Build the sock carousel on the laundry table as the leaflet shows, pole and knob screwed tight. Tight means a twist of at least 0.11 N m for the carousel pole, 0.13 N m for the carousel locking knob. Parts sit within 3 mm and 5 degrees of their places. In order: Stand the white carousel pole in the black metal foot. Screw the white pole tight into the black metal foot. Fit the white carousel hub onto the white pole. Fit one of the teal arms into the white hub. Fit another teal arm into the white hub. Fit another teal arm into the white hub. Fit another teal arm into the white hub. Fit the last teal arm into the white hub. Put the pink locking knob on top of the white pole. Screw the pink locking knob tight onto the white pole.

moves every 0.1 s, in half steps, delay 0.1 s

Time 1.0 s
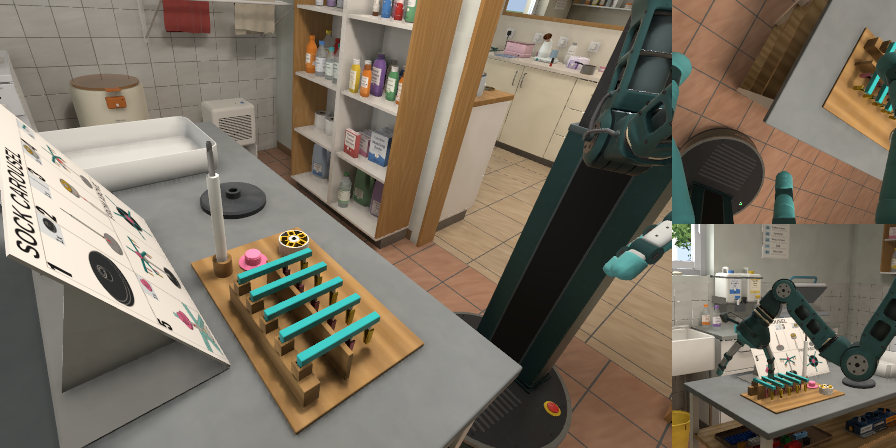C534 R589557311454586477436486576148t500416653i573542653m427542653e624545385

hold
R500494500
R500480500e500482500
R500464500e500464500
R500456500e500456500
R500458502e500458500
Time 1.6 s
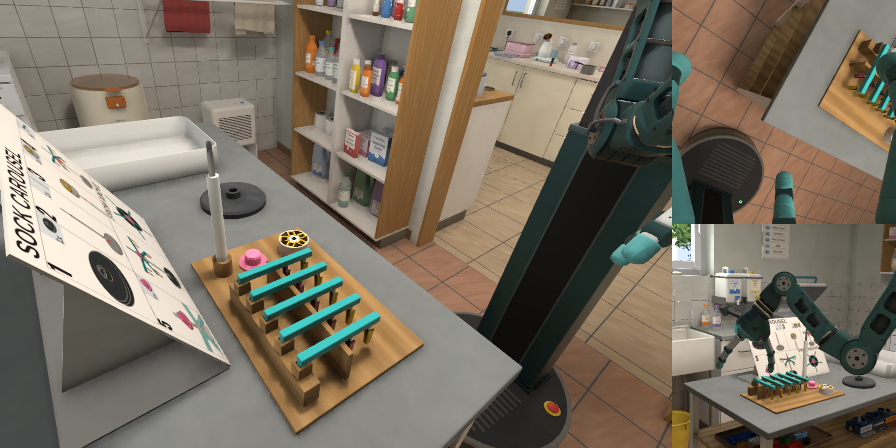C534 R589550311454586477436486576148t500416653i573542653m427542653e623539385

R500466500e502462504
R500482500e502476504
hold
hold
hold
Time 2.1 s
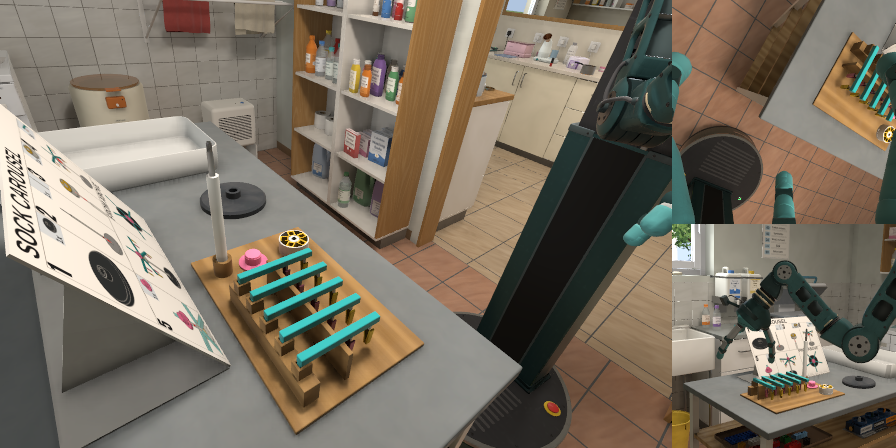C534 R589546311454586477436486576148t500416653i573542653m427542653e624534386

hold
R500498500
B503500495
B508500485
B516500471
B524499458
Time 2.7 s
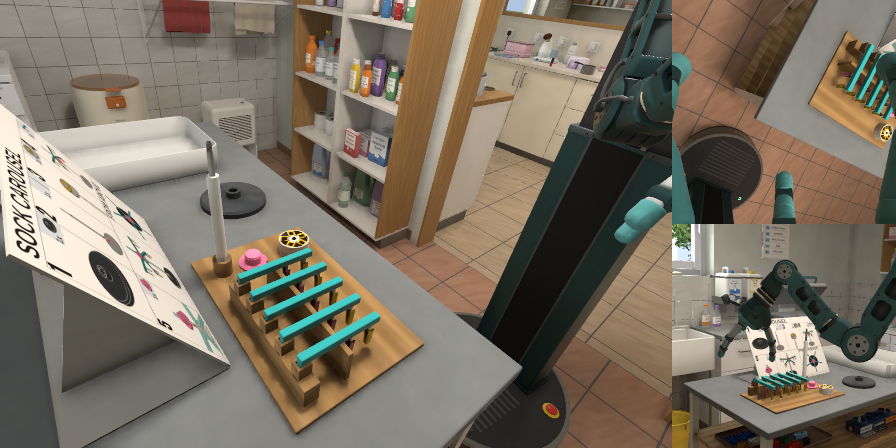C534 R582545312453586479439485578148t500416653i573542653m427542653e619534385

R490504500 B530499446
B535498438
B539498432
R498498502 B541497428
B541497426
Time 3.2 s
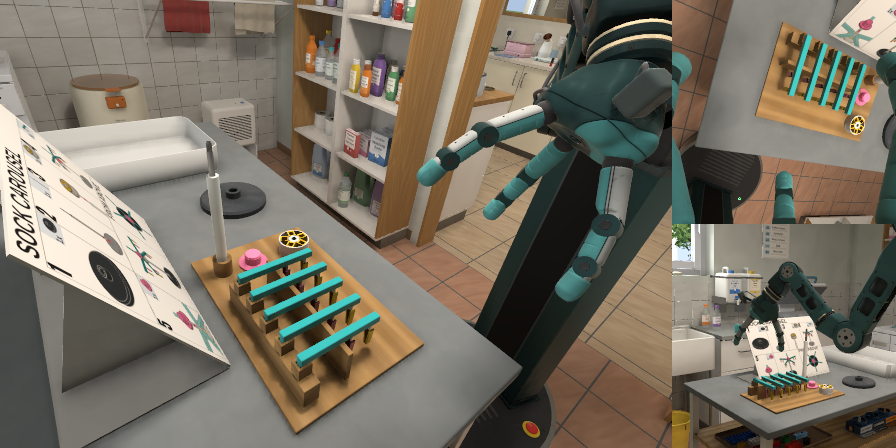C534 R536546325450586491460486590148t500416653i573542653m427542653e591534387

B541497428
B539497432
R500500502 B535498438
B530498447
B525498457
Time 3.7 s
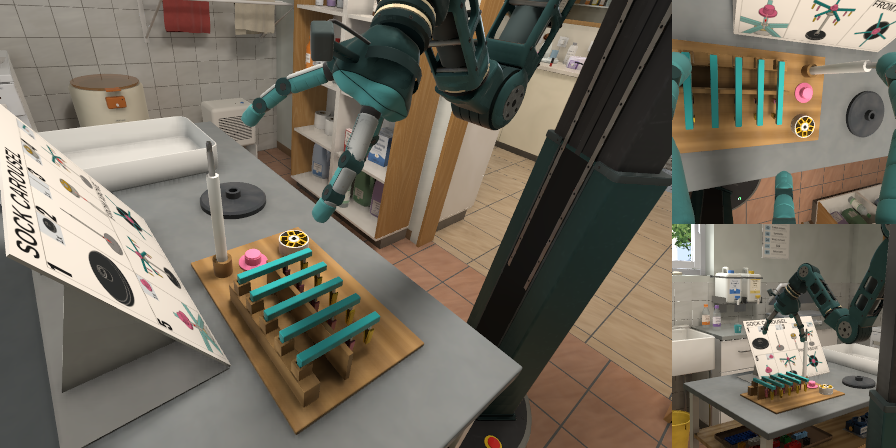C534 R495546350449586504484486598148t500416653i573542653m427542653e564534396

B518499469
R506498498 B510499484
R506498494
hold
hold
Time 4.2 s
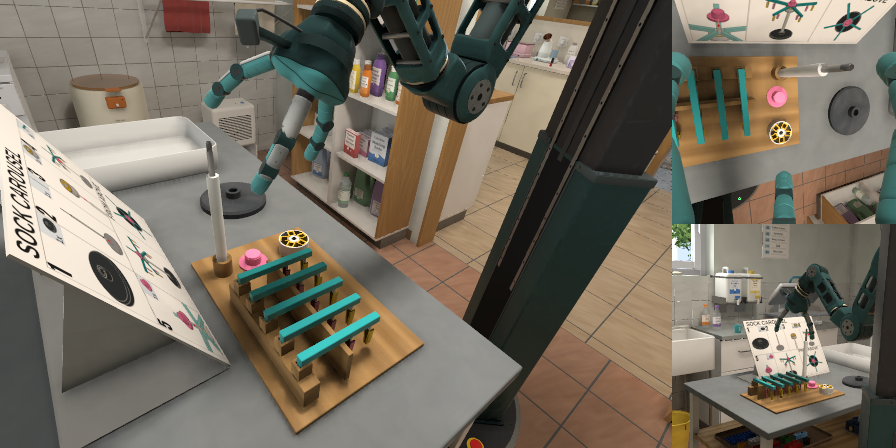C534 R486546357449586507490486598148t500416653i573542653m427542653e557534399

hold
R498500502
hold
hold
hold
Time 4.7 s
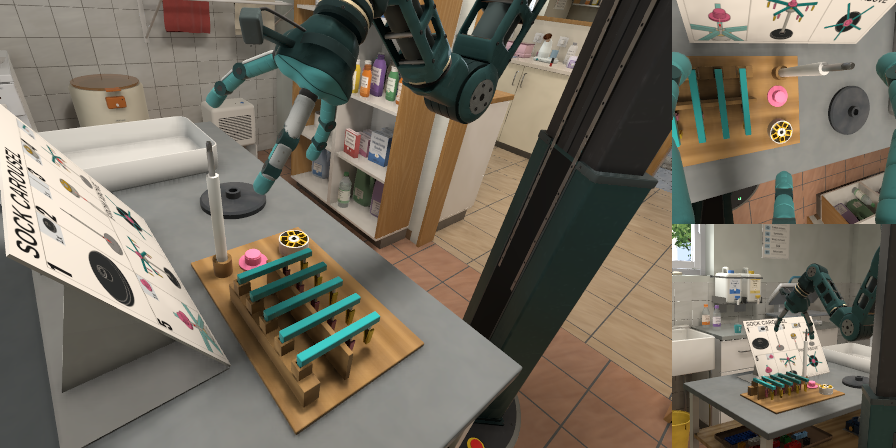C534 R486546357449586507490486598148t500416653i573542653m427542653e557534399

hold
R496498504498498498500t500504500i496498500m504498500
R486494512496498496500t500510500i492495500m508495500
R471490523492496492500t500512500i490494500m510494500
R463486531490492490500t500510500i491495500m509495500
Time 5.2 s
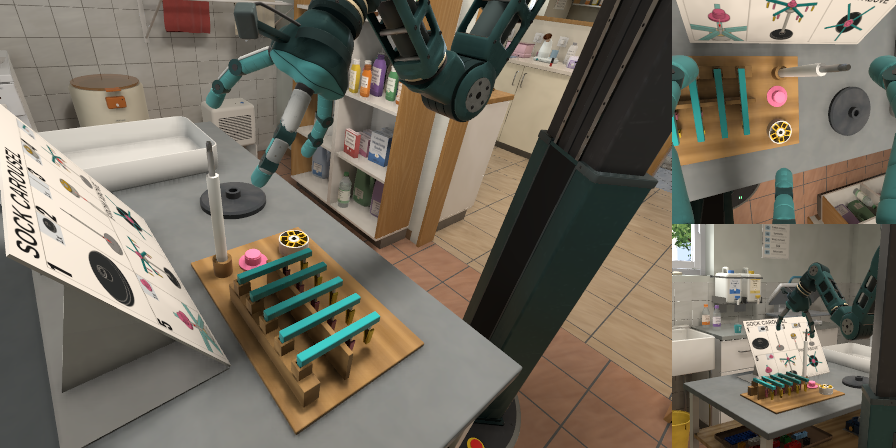C534 R484544360452588504488489599133t500425653i565537653m435537653e554533400

R455484539488492488500t500507500i491495500m509495500
R449482542486492486500t500505500i491495500m509495500
R451484541486490486500t500505500i491495500m509495500
R459486535488492486500t500506500i491495500m509495500
R471488523490494490500t500507500i490495500m510495500
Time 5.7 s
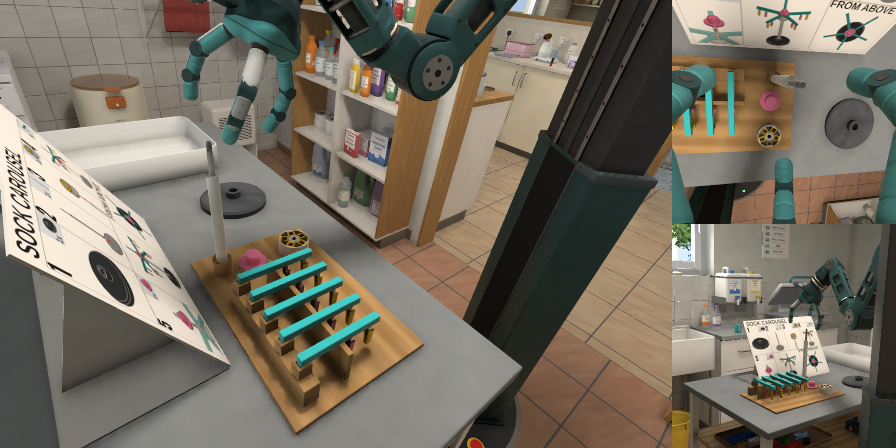C534 R471540370464593489479503598105t500436653i551530653m449530653e540526407

R484492514t500508500i490494500m510494500
R494496506t500508500i490494500m510494500
R498498502500500500500t500508500i490494500m510494500
R500500500t500508500i496497500m504497500
Rt500508500i495497500m505497500
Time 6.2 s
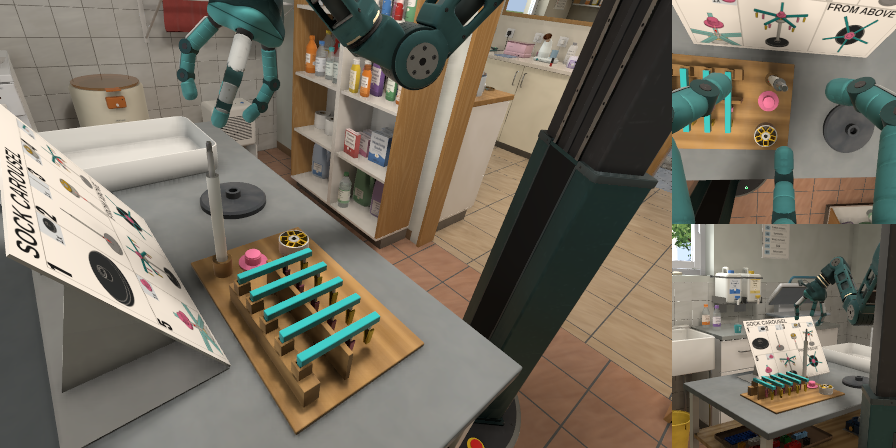C534 R469539371466593487477506597077t500447653i538522653m462522653e537524408

Rt500511500
Rt500503500i494497499m506497499
Rt500511497i484491495m516491495
Rt500504500i497499500m503499500
R498502498500500496500t500509500i497498501m503498501
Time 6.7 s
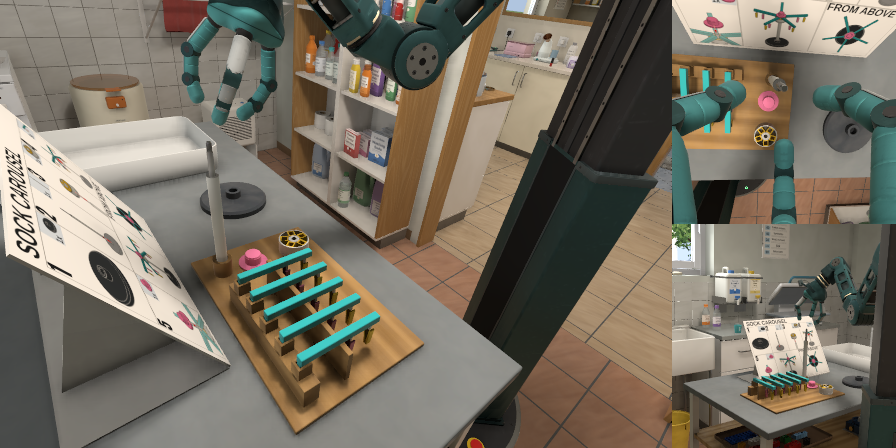C534 R469539371466593487477506597051t500460652i527516651m473516651e537524408

R494508498502500490500t500510501i496498502m504498502
R488516496507500482500t500512500i492495500m508495500
R484524494511500476500t500510500i496498500m504498500
R482530491513500472500t500505500i496498500m504498500
R480536489513500468500t500502499i497498499m503498499
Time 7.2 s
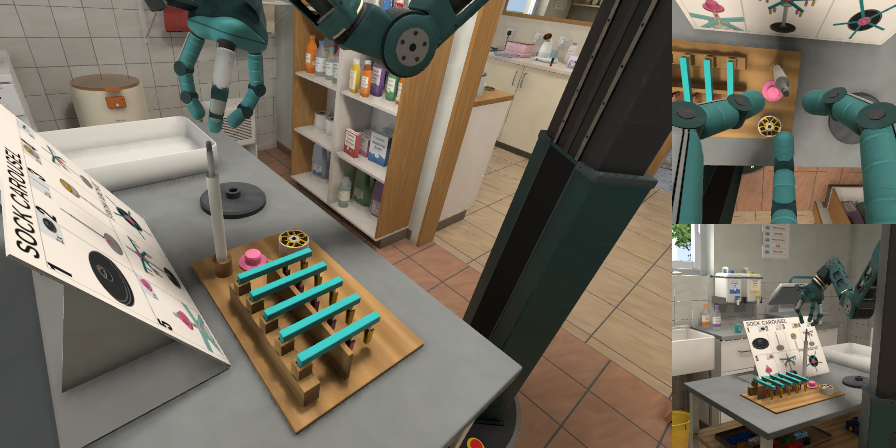C534 R466545370484598494478503598034t500475652i522513652m478513652e530517405

R484540492511500472500t500504498i492496497m508496497
R488544494507500480500t500501500i499499500m501499500
R494550498504500490500t500503499i497498499m503498499
R498552500t500506499i494497498m506497498
R502550500500500500500t500499501i502501501m498501501
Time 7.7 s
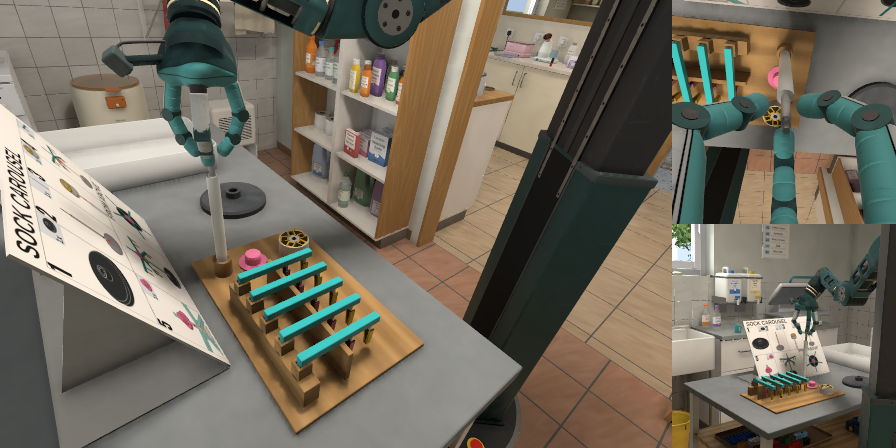C534 R464558369500600500479500598022t500479651i516509650m484509650e523510403

R502546500
R500540500
R500532502t500502500i499500501m501500501
R500522502t500505500i497498500m503498500
R500512500i496498500m504498500
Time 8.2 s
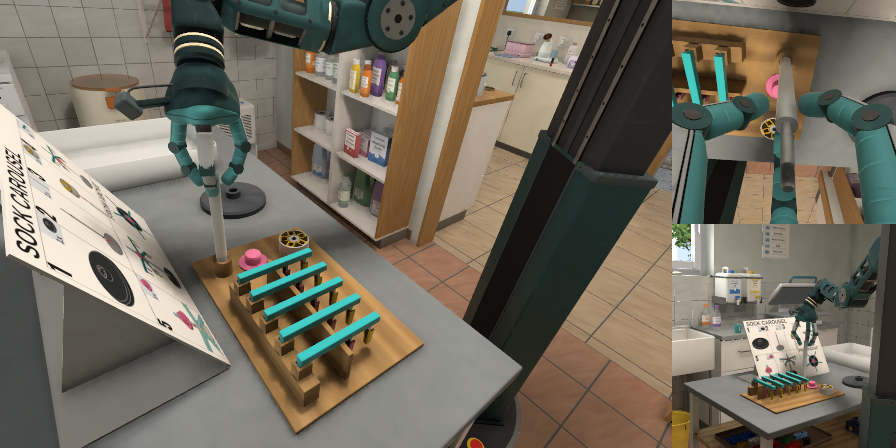C534 R464567369500600500479500598024t500479652i518510652m482510652e524511403

R500504500t500504500i496498500m504498500
Rt500504500i496498500m504498500
R500500500t500504500i496498500m504498500
Rt500504500i499500500m500500501
Rt500501500i499499500m501499500
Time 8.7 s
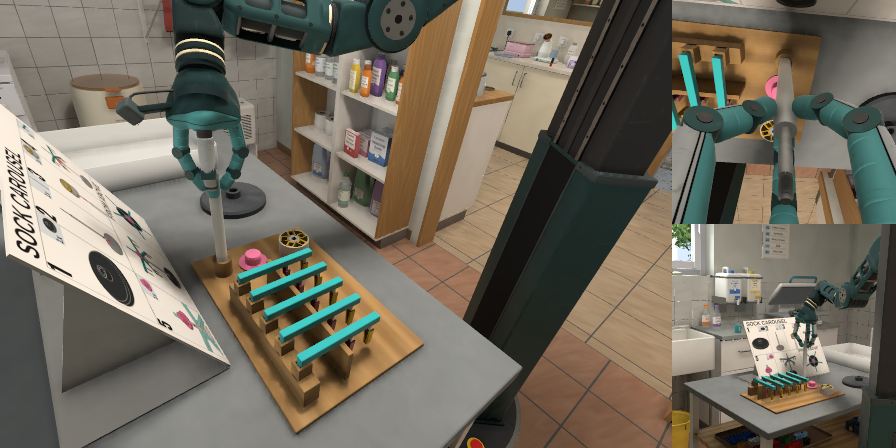C534 R464568369500600500478500598016t500485653i515508653m485508653e524511403

Rt500503498i495497497m506497497
Rt500506497i490494495m510494495
Rt500508496i488493493m512493493
hold
R500496500i489494494
R500490500
R500480500
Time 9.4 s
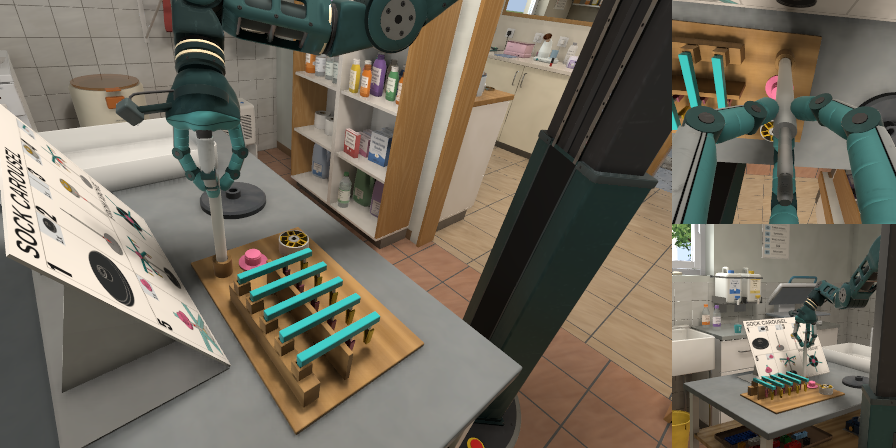C534 R464568369500600500479500598013t500486652i513508652m487508652e524511403

R500472500
R500462500
R500454500
R500450504
R498450508
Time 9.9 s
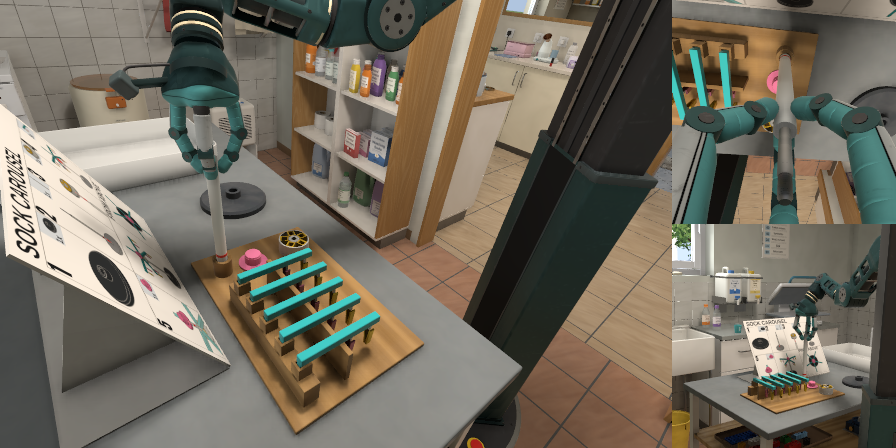C534 R464558369500600500478500598013t500486652i513508652m487508652e523510403

R495458518498500504500
R493468532498500508500
R491482548498500510500
R488494560498500510500
R486506572498500510500
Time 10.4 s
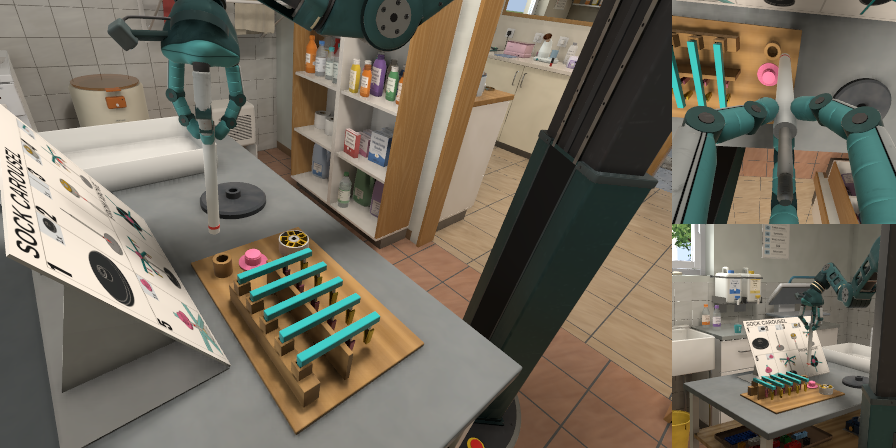C534 R462549377494600498478500598013t500486652i513508652m487508652e524512409

R484512582500498510500
R485516586500498510500
R485516586
R487518586502500502500
R487518588504500500500
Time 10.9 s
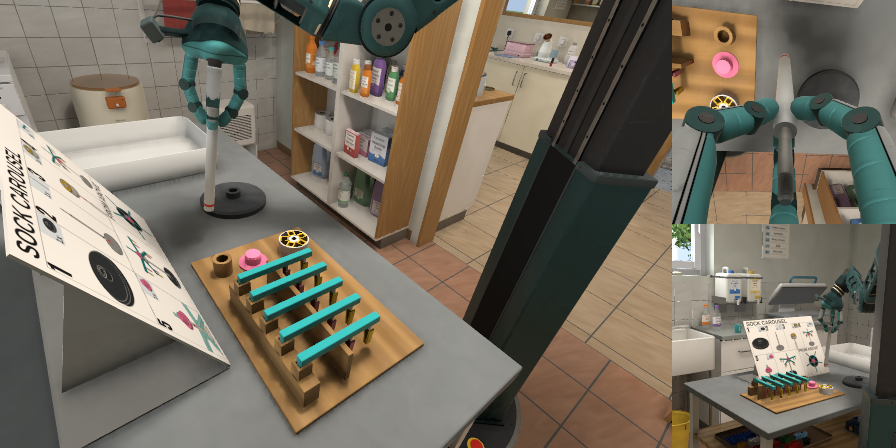C534 R458553400486599497478500597013t500486652i513508652m487508652e525514420

R487516588504500496500
R487516586502500492500
R490516580502500488500
R492514574502500488500
R494510560502500488500
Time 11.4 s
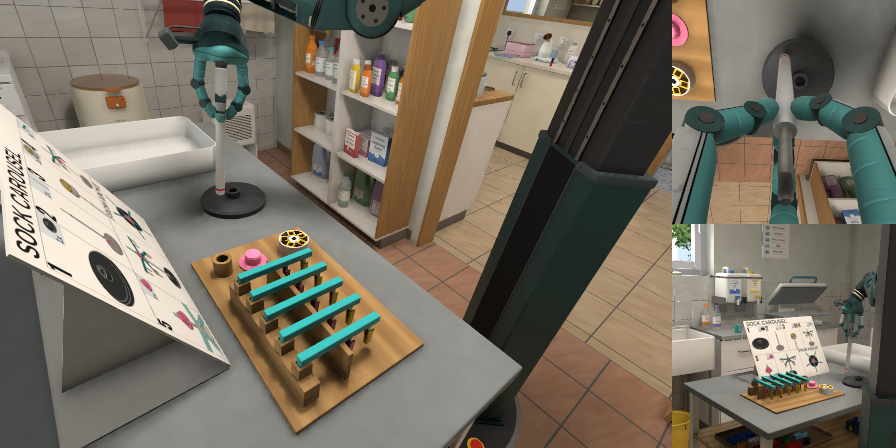C534 R455558423493600499477499597013t500486652i513508652m487508652e519505432

R497508546502498490500
R497504530500498492500
R500502516
R500500508
hold
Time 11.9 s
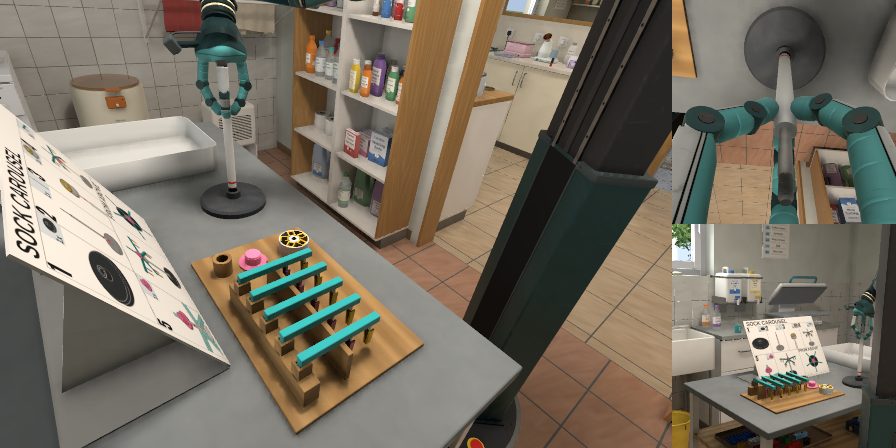C534 R454560433500600500476500597013t500486652i513508652m487508652e514496436

hold
hold
hold
hold
R498498498
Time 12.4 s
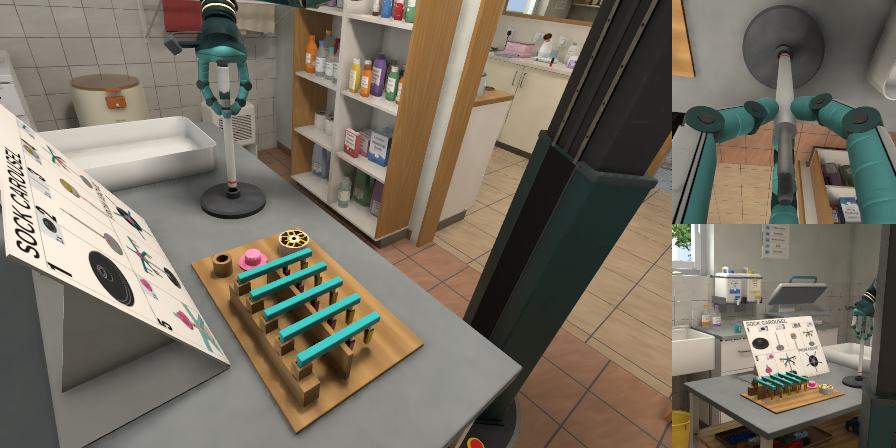C534 R454560433500600500476500597013t500486652i513508652m487508652e514496436

hold
hold
R500500500
hold
hold
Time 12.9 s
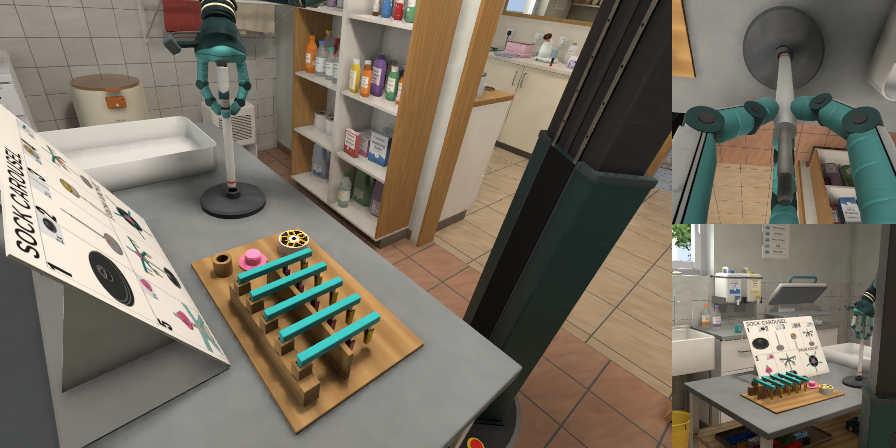C534 R454560433500600500476500597013t500486652i513508652m487508652e514496436

R502500498
R504502498
R504504498
R502506498
R500508500
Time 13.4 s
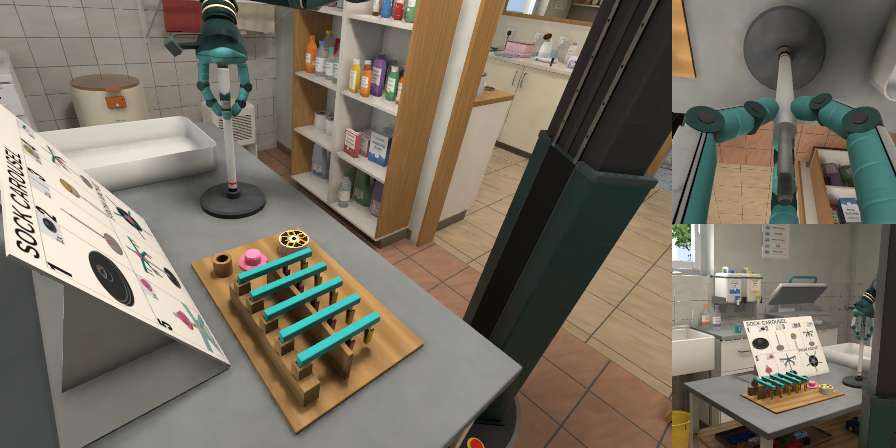C534 R455561432500600500476500597013t500486652i513508652m487508652e515497436

R500508500
R500510500
R500510500i489495495
R498508500
R498508500
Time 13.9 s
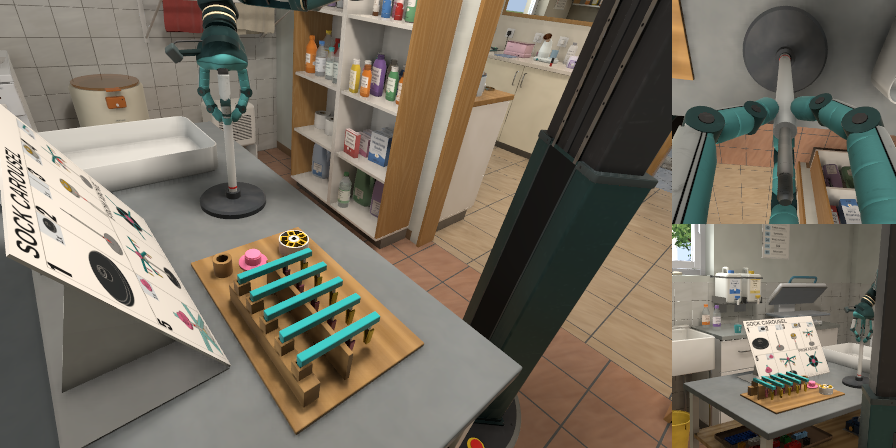C534 R454564432500600500477500597013t500486652i513508652m487508652e514496436

R500506500
R500504500
R500504500
R500504500
hold
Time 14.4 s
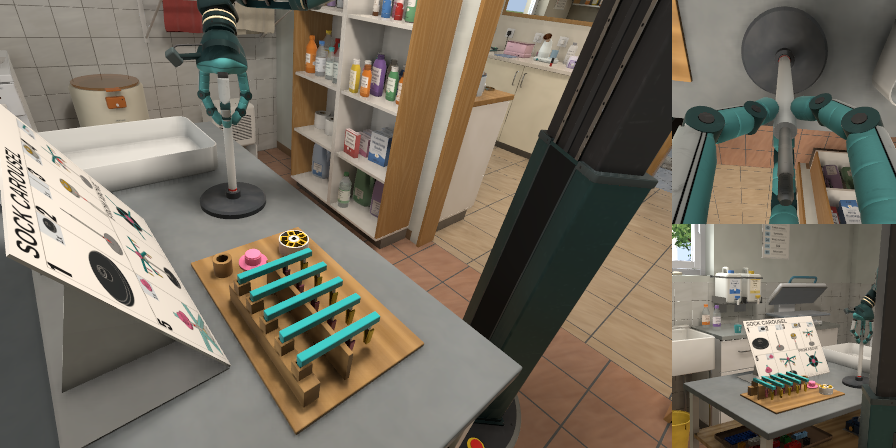C534 R454565432500600500476500597013t500486652i513508652m487508652e513495436

R500500500 B500500500
hold
hold
hold
hold
hold
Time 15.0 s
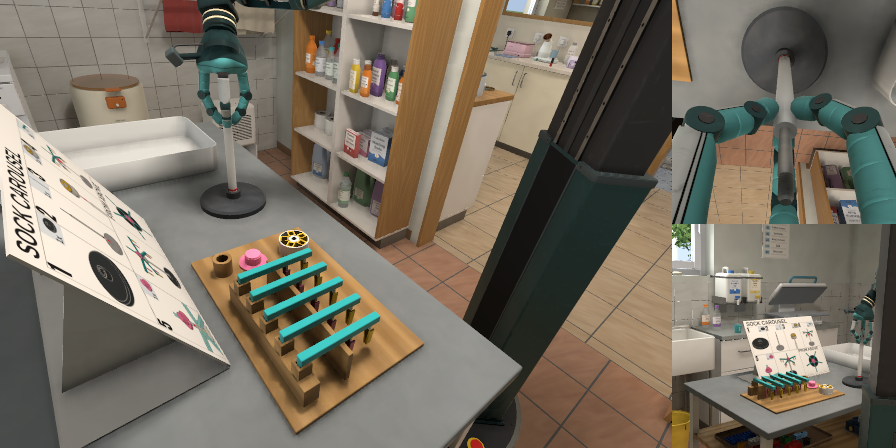C534 R454565432500600500476500597013t500486652i513508652m487508652e514495436

R498500500500534498500t500509495i487494493m514493492
R496500500500566498500t500512494i483492491m517491490
R498500500500580500500i483491490m518491489
R498500500502588502500t500512494i483492490m518491489
R498500500502592502500i483492491m518491489
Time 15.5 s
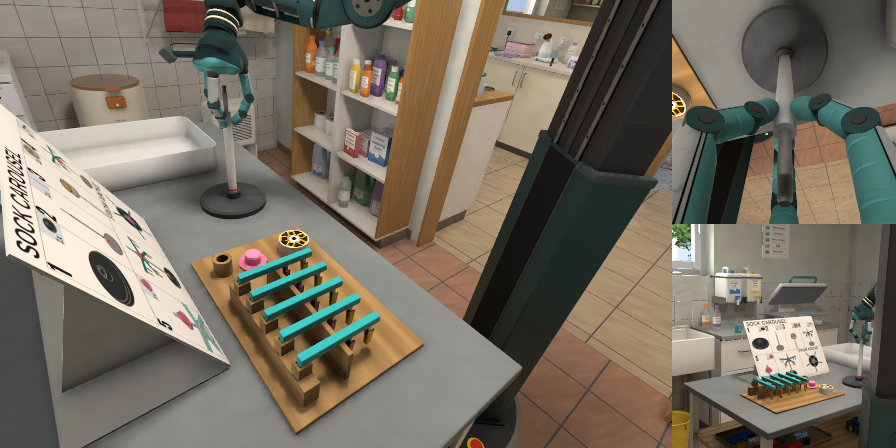C534 R454565433501600500533499594012t500486652i513507652m487508652e523510434

R498500500500594500500i483492491m518491489
R498500500500592500500i483492490m518491489
R500500500500592500500
R500500500500592500500
R500500500500592500500i484492491m517491490
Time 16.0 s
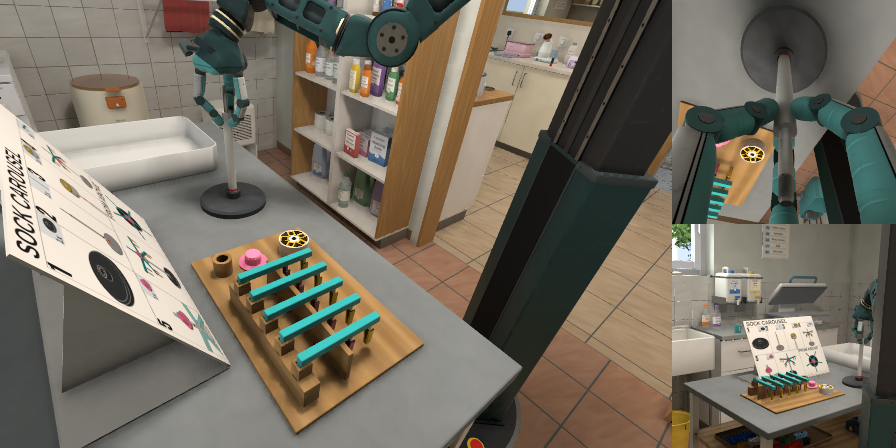C534 R454565433501600500594499534012t500487651i513507652m487508652e533521429

R500500500502568502500t500506497i492496496m509496495
R500500500502530502500t500499500i500500501m500500501
Ri501500500m499500500
R500502500500498498500t500498500i501501500m499501500
R500502500500470498500t500498500i501501499m499501499
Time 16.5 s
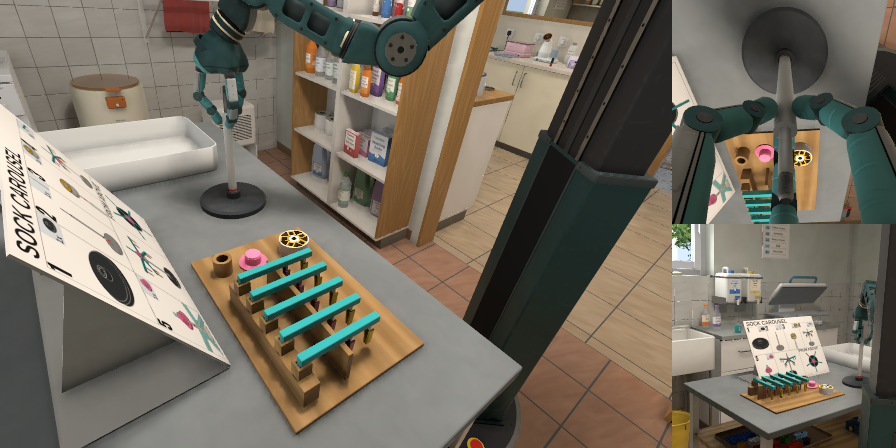C534 R454565433500600500600500505016t500485652i514508653m485509653e535523426

R500502498500430498500t500497499i503501499m497501499
R500500498498404500500t500495500i504502500m496502500
R500500500498398500500
R500500502498396500500t500497501
R498500502498396500500i500500501m500500501
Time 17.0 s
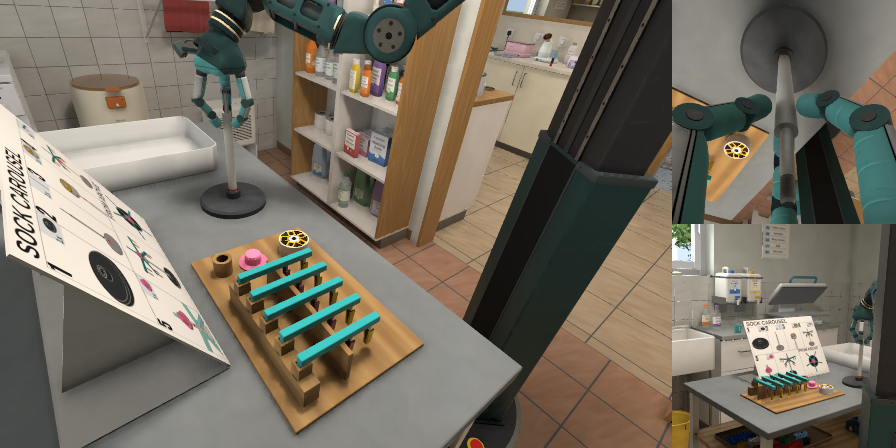C534 R454565432501600500563499578026t500479652i518511652m481511652e529516432

R498498500498398500500t500504501i496498500m504498500
R498498498500398500500i495497500
R500498498500424502500t500505500i495497500m505497500
R500498498498464500500t500506500i495497500m505497500
R500500500500516500500t500505500i495497500m500500499
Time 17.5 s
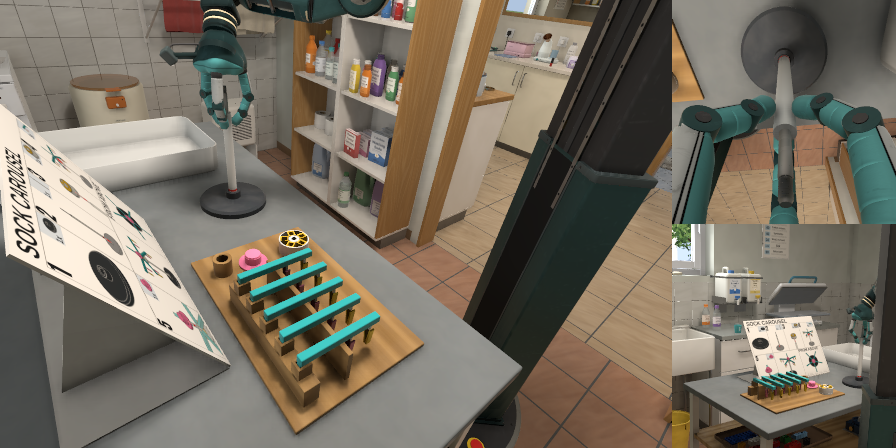C534 R454565432500600500494500600016t500485653i514508653m485509654e517501436

R500502502500566500500t500505500i499500499m500500499
R500502502500594500500t500504498i494497497m508495497
R502502502500604500500t500508495i488493493m516491493
R502502500502606500500t500513492i481489489m521488489
R500502500502606500500t500514492i480489488m520489488
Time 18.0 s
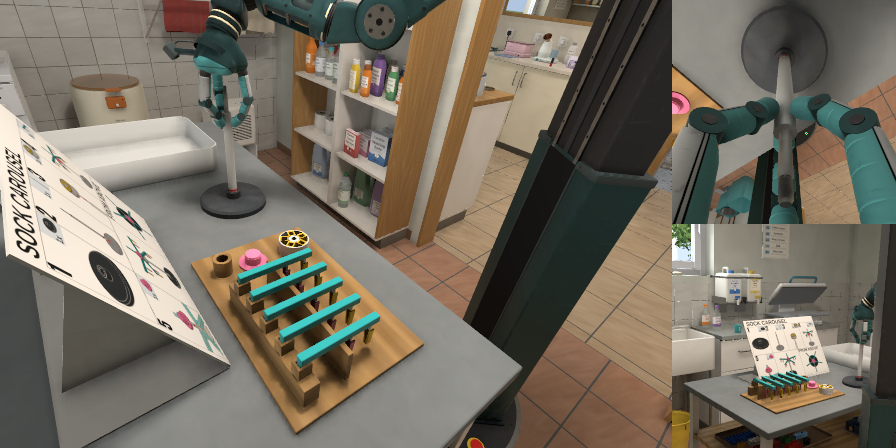C534 R454565433501600500569499572012t500487652i513507653m486508653e529517432

R500500500500606502500
R502500500500604502500
R500500498500580502500t500507497i490494495m510494495
R500500498502538500500t500501500i499500500m500500501
Rt500499500i501500500m499500500
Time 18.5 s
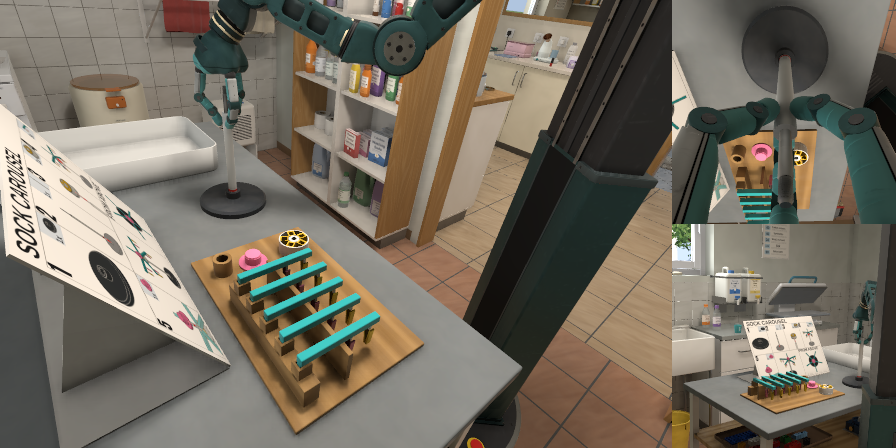C534 R454565433500600500600500504014t500486653i513508653m486508653e535523426

R500500498500498500500t500499500i501501500m499501500
R500502498500474500500t500498499i501501499m498501499
R502502500500434500500t500497499i502501499m498501499
R502500500500406500500t500493500i505503499m496503500
R498498500500398500500i505503499m497502500
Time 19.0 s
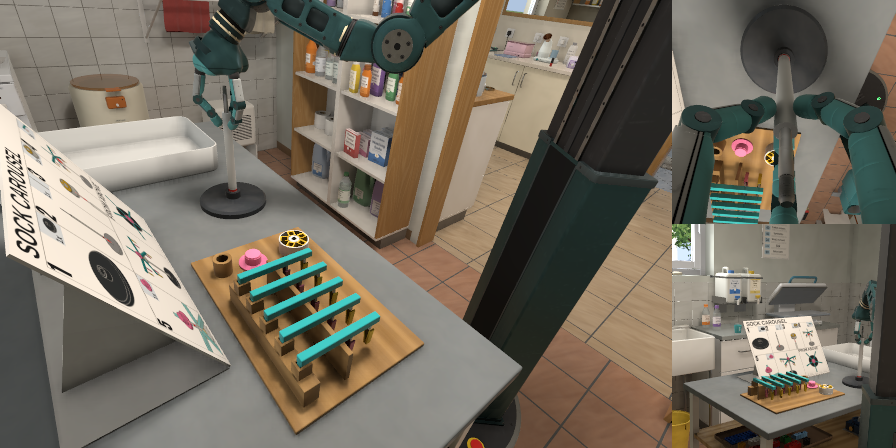C534 R454565432500600500589499545021t500482652i516510653m483510653e533521429

R498500500500396500500i503502500
R498500502498396500500
R498500500498396500500t500505500i496498500m505497499
R498498500500398500500m505497500
R500498498498420500500t500505500i496497500m505497500
